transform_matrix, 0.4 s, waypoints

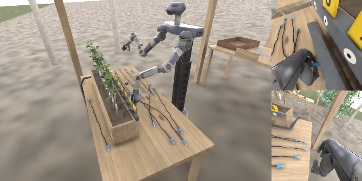R 426 -533 223, 11 28 -95, 94 -34 1, 16, tips 17 25 107, 17 69 108, 6 43 74, -10 40 66, -21 39 60. L 700 346 43, 36 -28 -89, 8 -94 32, 0, tips 12 -39 103, 18 -61 107, 7 -45 63, -10 -43 56, -22 -42 51. Base. Camera 1034 1327 854, -30 -78 -55, -92 39 -5
right matrix: 0.325 0.940 0.109 0.426 0.898 -0.342 0.277 -0.533 0.297 0.008 -0.955 0.223; gripper: 0.016; thumb: 0.017 0.025 0.107; index: 0.017 0.069 0.108; middle: 0.006 0.043 0.074; ring: -0.010 0.040 0.066; little: -0.021 0.039 0.060
left matrix: 0.932 0.076 0.356 0.700 0.182 -0.944 -0.275 0.346 0.315 0.321 -0.893 0.043; gripper: 0.000; thumb: 0.012 -0.039 0.103; index: 0.018 -0.061 0.107; middle: 0.007 -0.045 0.063; ring: -0.010 -0.043 0.056; little: -0.022 -0.042 0.051
base: 0.000 0.000 0.000

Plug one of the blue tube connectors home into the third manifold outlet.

right matrix: 0.325 0.939 0.108 0.427 0.898 -0.343 0.277 -0.534 0.297 0.007 -0.955 0.222
left matrix: 0.932 0.064 0.357 0.698 0.171 -0.945 -0.277 0.347 0.320 0.319 -0.892 0.043; gripper: 0.007; thumb: 0.017 -0.029 0.107; index: 0.017 -0.065 0.108; middle: 0.007 -0.044 0.071; ring: -0.010 -0.040 0.063; little: -0.022 -0.039 0.057
base: 0.000 0.000 -0.001
